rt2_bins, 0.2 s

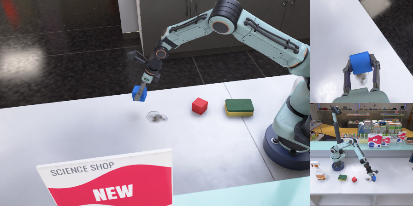R 512 137 89, 38 22 -90, 44 -90 -4, 43. Camera -36 697 721, 49 -57 -66, -79 -61 -5

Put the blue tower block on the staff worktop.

0 151 159 128 130 122 149 163
